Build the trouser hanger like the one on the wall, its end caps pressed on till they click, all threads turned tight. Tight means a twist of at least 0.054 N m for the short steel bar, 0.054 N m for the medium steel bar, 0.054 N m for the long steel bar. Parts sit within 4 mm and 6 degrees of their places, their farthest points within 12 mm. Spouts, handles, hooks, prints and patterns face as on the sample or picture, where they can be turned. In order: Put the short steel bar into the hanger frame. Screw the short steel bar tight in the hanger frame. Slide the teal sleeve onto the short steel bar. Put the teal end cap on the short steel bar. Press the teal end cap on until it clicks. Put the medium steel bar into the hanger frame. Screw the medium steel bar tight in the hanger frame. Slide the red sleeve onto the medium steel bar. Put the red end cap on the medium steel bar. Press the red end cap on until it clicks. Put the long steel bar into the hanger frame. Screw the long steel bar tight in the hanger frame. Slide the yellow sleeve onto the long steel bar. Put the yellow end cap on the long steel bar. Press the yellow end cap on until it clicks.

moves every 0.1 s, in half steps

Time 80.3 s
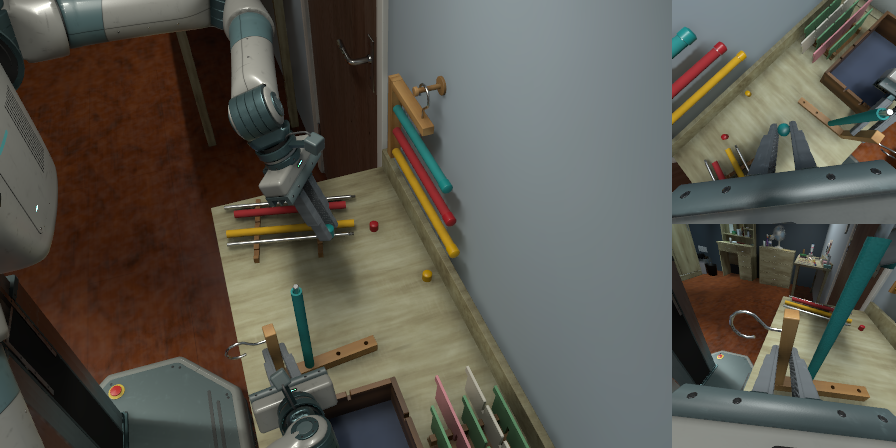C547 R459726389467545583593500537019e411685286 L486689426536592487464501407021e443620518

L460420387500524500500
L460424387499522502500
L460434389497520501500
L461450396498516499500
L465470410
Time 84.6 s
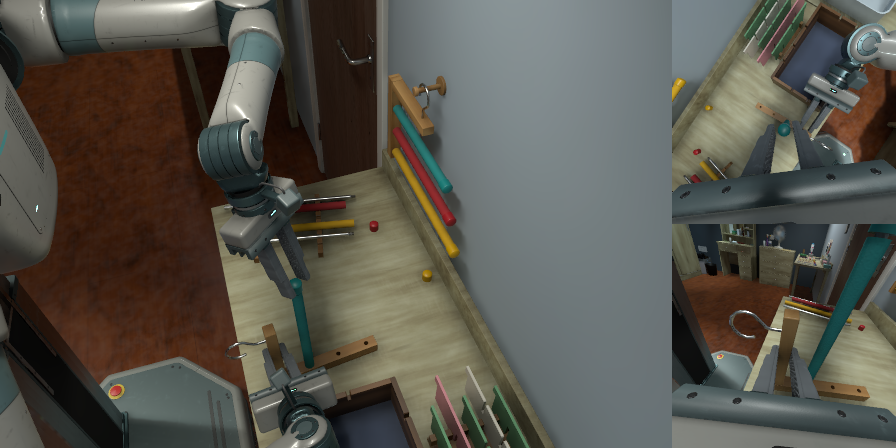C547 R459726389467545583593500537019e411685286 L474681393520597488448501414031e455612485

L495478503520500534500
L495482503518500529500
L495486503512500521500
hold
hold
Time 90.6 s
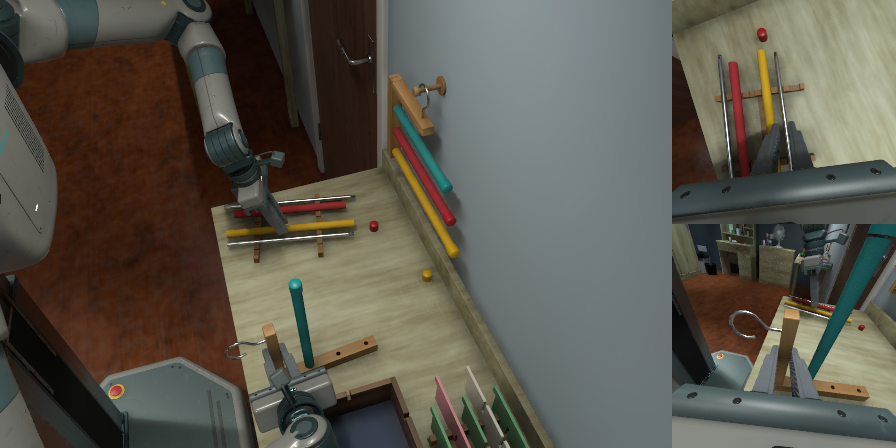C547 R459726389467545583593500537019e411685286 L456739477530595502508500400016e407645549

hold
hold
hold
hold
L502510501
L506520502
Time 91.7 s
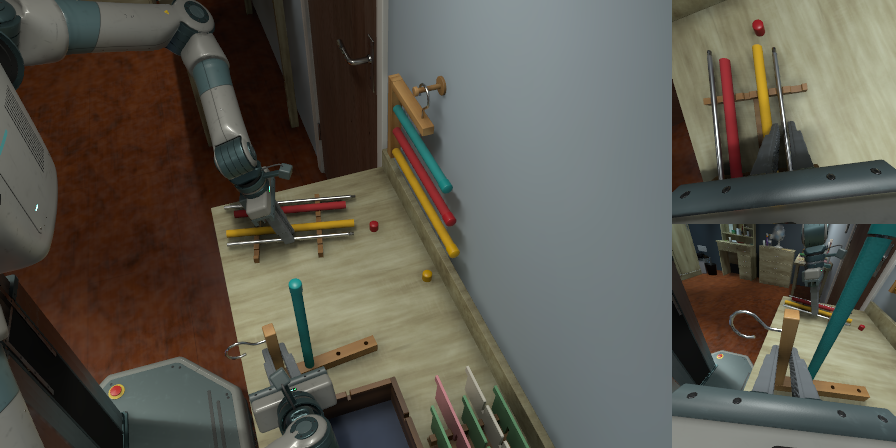C547 R459726389467545583593500537019e411685286 L459748477530595502508500400016e408649546

L506524500
L502512501
L500506500
hold
L500500500500500500484
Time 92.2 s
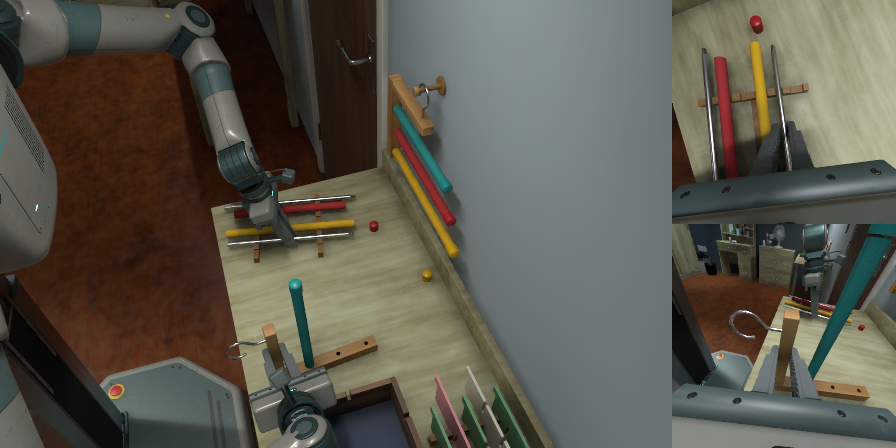C547 R459726389467545583593500537019e411685286 L460751477530595502508500400015e408651545

hold
L497498501
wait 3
L498490499
L498482499
L500466494497498501500
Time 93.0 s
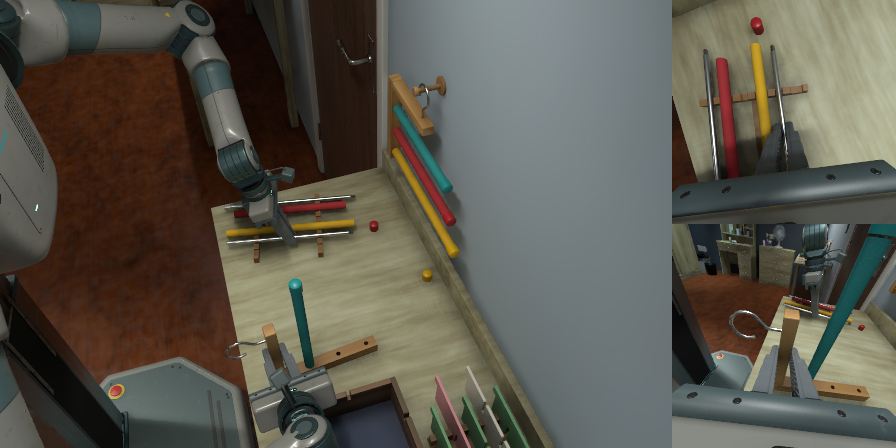C547 R459726389467545583593500537019e411685286 L460749477530595502508500400009e408650545

L503456486494494504500
L507446473486488510500
L509444461480482514500
L511444449474476521500
L514446441471472522500
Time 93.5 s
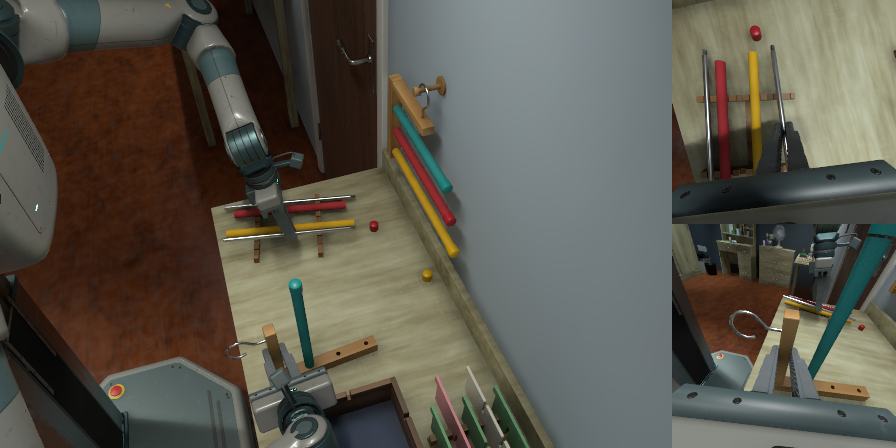C547 R459726389467545583593500537019e411685286 L461740471523597495517491402009e411645546

L516448436469470523500e530478487
L516448434469472523500e529482484
L516448434469472523500
L516450434468472525500
L516452434466470524500
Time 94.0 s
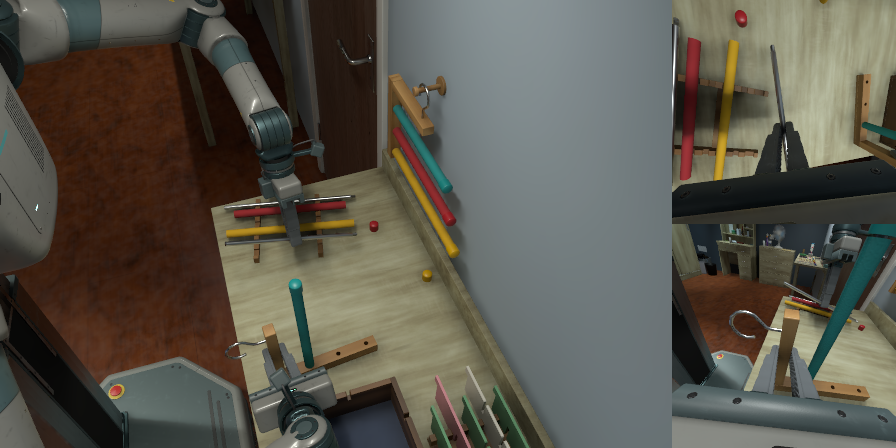C547 R459726389467545583593500537019e411685286 L466728456507597475543474413009e417642543

L518454434466470524500
L517456436467470523500
L518456434469470523500
L518456434469470523500
L520458435469470523500
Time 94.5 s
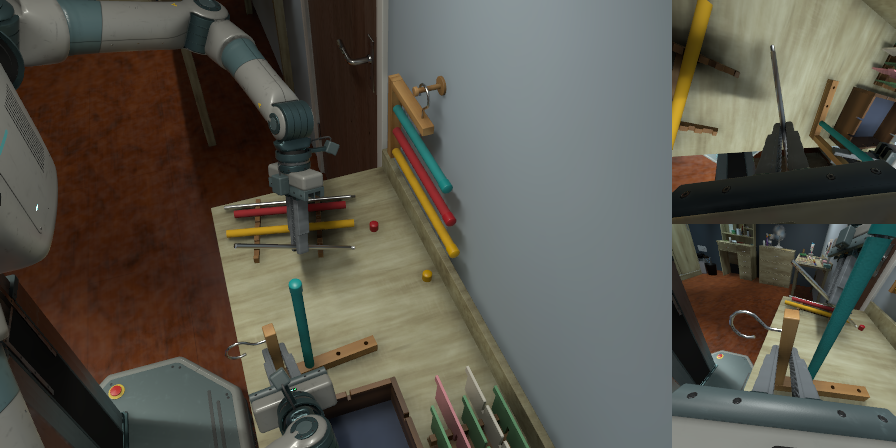C547 R459726389467545583593500537019e411685286 L470719442498589454565466432009e419644539

L520458435467470523500
L520460435467470523500
L520462435467470523500
L520462435469470523500
L520466435469472523500
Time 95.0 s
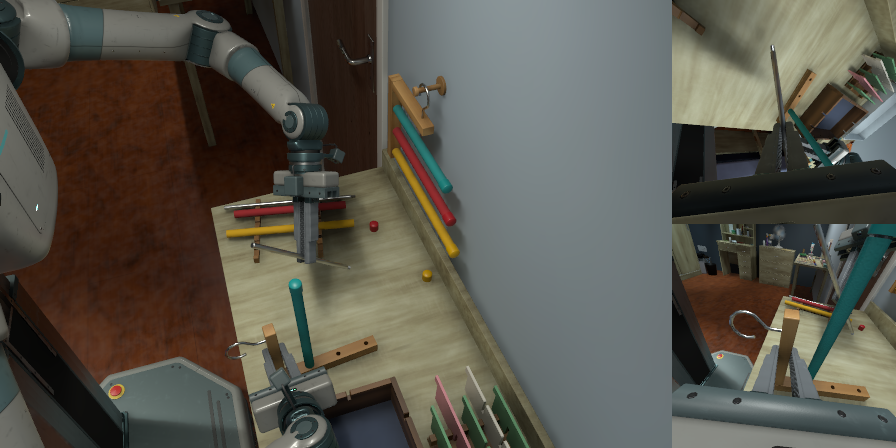C547 R459726389467545583593500537019e411685286 L474711428496575434584466457009e420650535

L522466436469470523500
L522470436466470524500
L524472436467470523500
L523476438467470523500e494542473
L523480438469470523500e493542470
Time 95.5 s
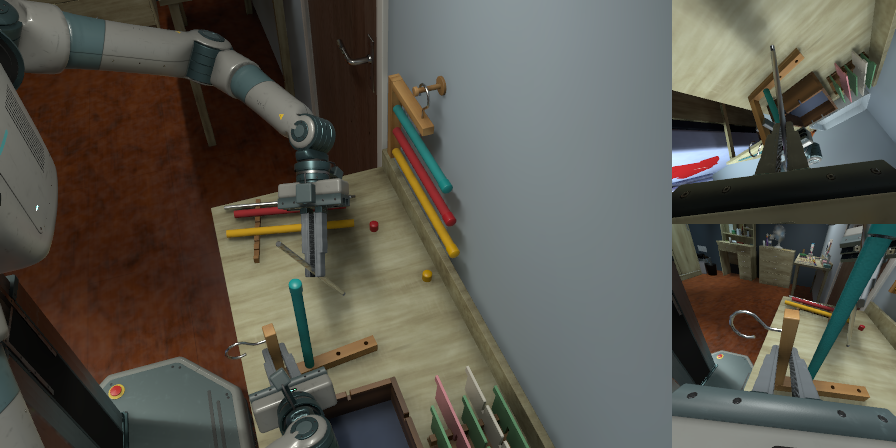C547 R459726389467545583593500537019e411685286 L480706414500558418595475483009e419658530

L525486439469470523500e492546468
L524490441469470523500
L524492441467470523500
L524492443469470523500
L522496448472474520500
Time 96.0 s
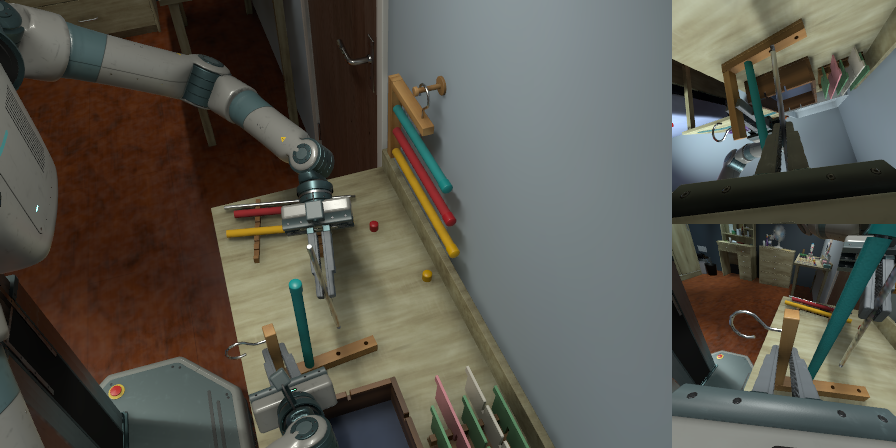C547 R459726389467545583593500537019e411685286 L485704402511539408599491508009e417668522

L519498456477478518500
L512504470483484511500
L508508482489490507500
L503512492494494504500
L499512497
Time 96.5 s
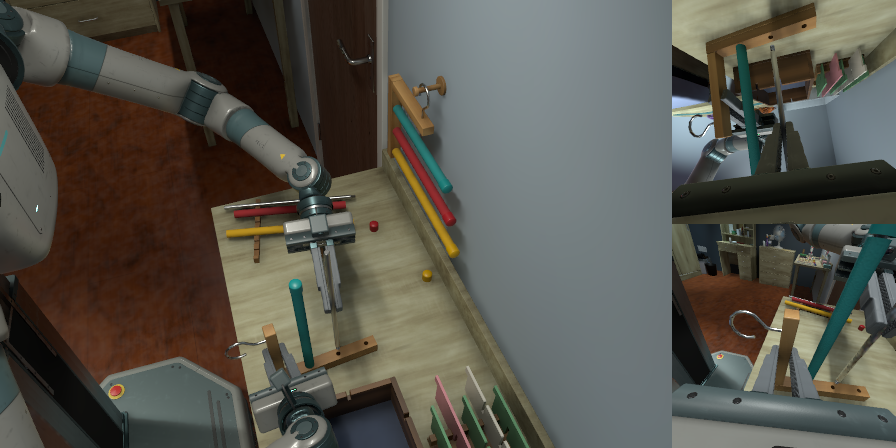C547 R459726389467545583593500537019e411685286 L488706396517531406598500518009e414675517

L498508499
L497504501
L497502501
hold
hold
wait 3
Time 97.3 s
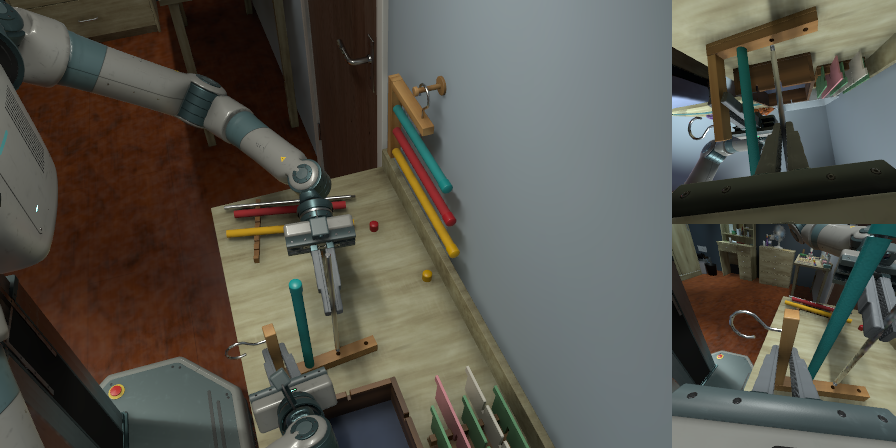C547 R459726389467545583593500537019e411685286 L488707396517531406598500518009e414676516

hold
L495496503
hold
hold
L497498501
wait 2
L500504500
L500510500
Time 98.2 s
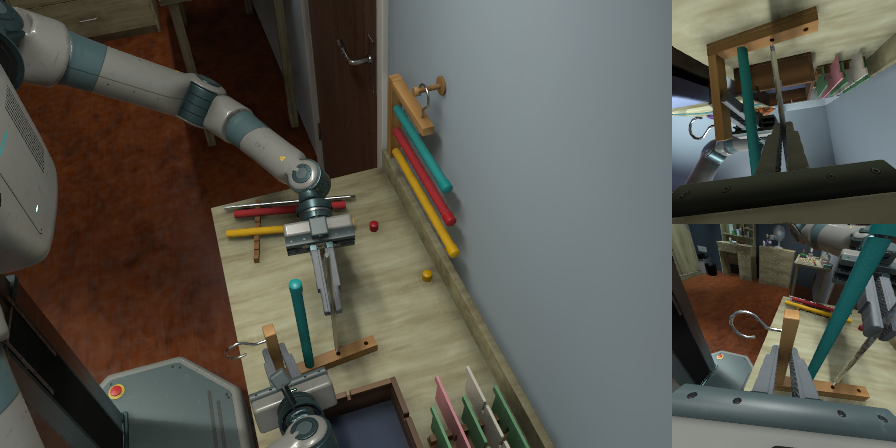C547 R459726389467545583593500537019e411685286 L488707396517531406598500518009e414676516

L500514500
L498516499
L498516499
L497514501
L497512501
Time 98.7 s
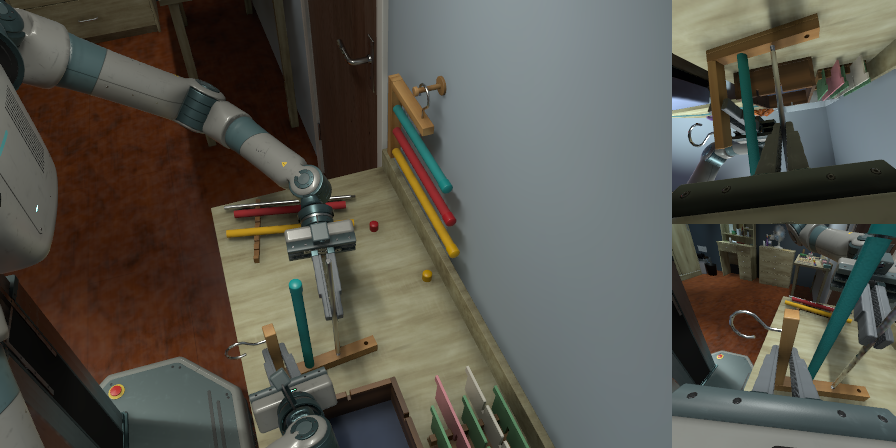C547 R459726389467545583593500537019e411685286 L488711396517531406598500518009e413678514

L499510502
hold
hold
hold
L497502501501506498500
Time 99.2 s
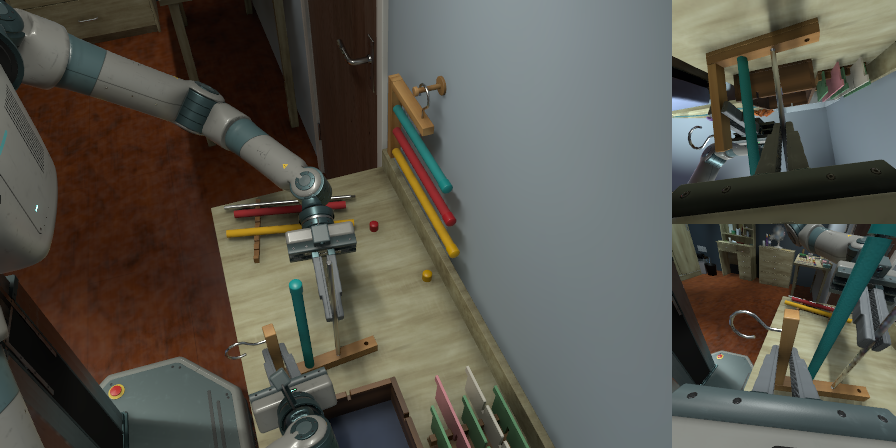C547 R459726389467545583593500537019e411685286 L488712396517531406598501518009e413679514

L496502501501512498500
L496504501501524498500
L496504501501532498500
L494504500501538498500
L494504500501540498500
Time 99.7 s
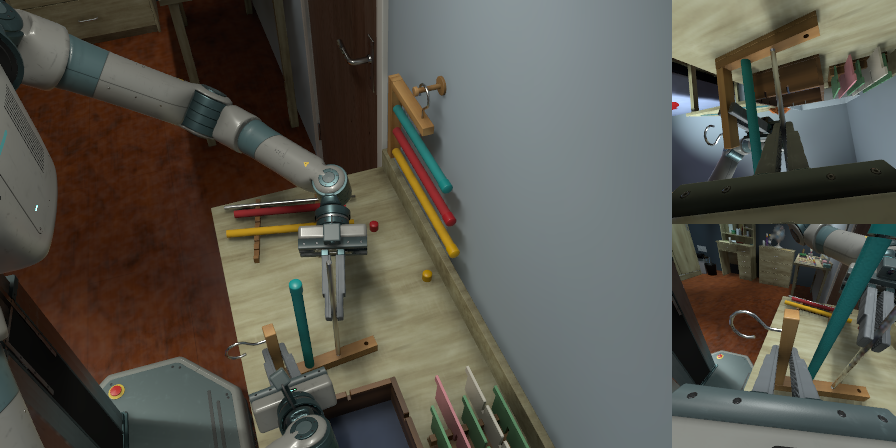C547 R459726389467545583593500537019e411685286 L488712396498530405600500498009e418677508

L496504501501534498500
L496502501501526498515
L496502501501516498500
hold
hold
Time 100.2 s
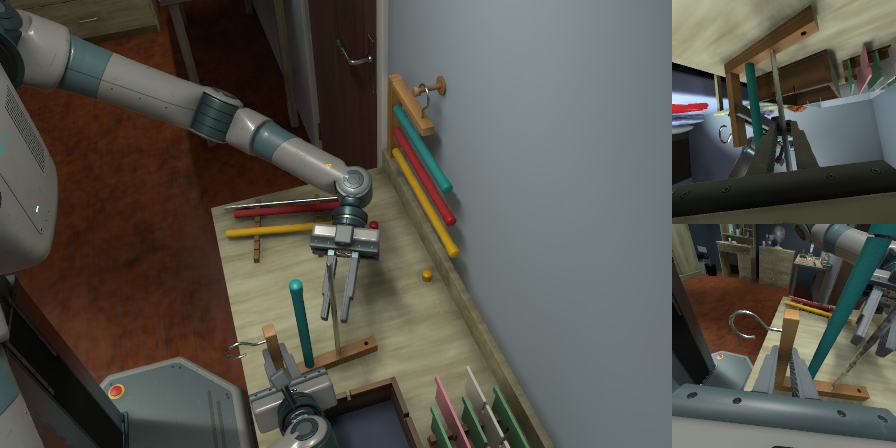C547 R459726389467544583593500537019e411685286 L488712396484530406599500483024e426674500

hold
L497494501504498499500
L497490501511496499500
L499482502522494497500
L499474504531492496500
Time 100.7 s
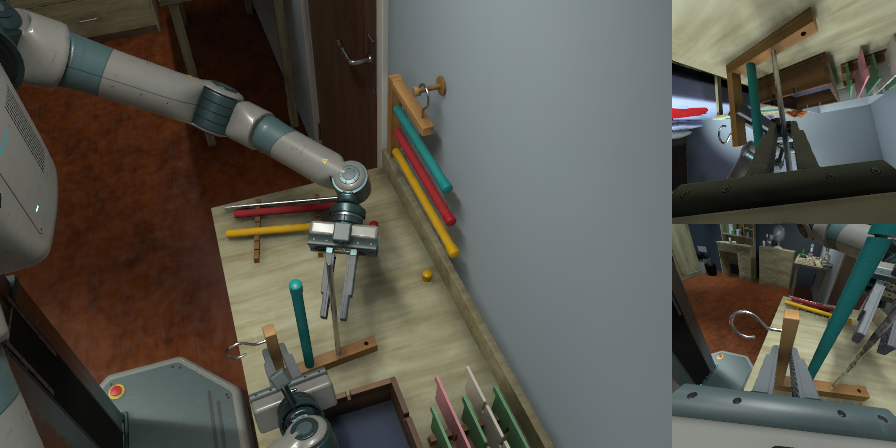C547 R459726389467545583593500537019e411685286 L488711396486538409599500485024e426672503

L499466504538490494500
L499464504542488493500
L499460504544488494500
L499460504546488496500e556386521
L499460504545488498500
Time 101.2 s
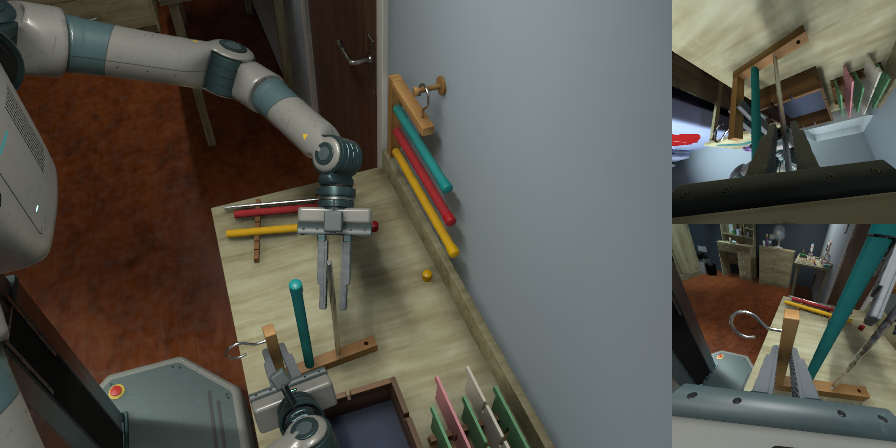C547 R459726389467545583593500537019e411685286 L488703396495565424600500493024e434654511

L496460505545486498500
L498460506547486499500
L498460506547486499500
L498460506546488501500
L498460506546488501500
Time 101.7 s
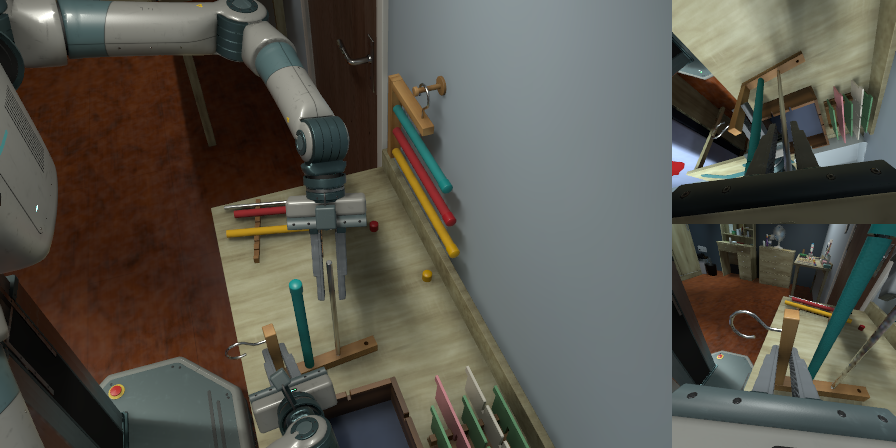C547 R459726389467545583593500537019e411685286 L488696397501586449600500503024e446630507

L498460506546488503500
L498460506547488503500
L500458506547486503500
L498458506547488503500
L498460506545488505500
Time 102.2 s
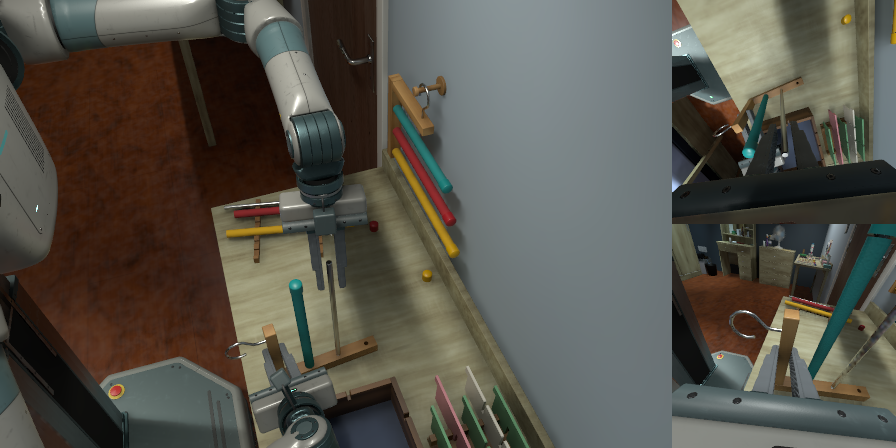C547 R459726389467545583593500537019e411685286 L488688398502598481599500512024e454611491

L496462507540488505500
L496468505532490505500
L496476505522494503500
L497486503514496503500
L497494503506498500500
